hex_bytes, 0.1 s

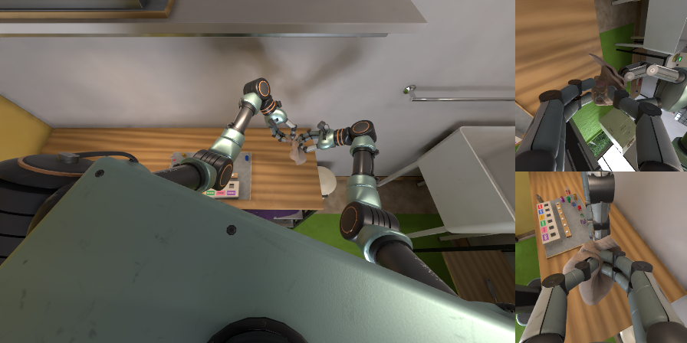R 180 629 437, -73 62 29, 37 0 93, 0, tips 0 -12 144, 12 6 146, -12 6 147. L 131 617 457, 57 79 -23, 76 -61 -22, 14, tips 0 15 145, 12 -16 146, -12 -18 146. Base. Head 22 64. Camera 865, 0 90 43, 100 0 0

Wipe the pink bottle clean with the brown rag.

7E37F77F9800800800FED8008008008008008008008008007FB80080780F7FCAA7FFF800800800800800800800800800800800800800800
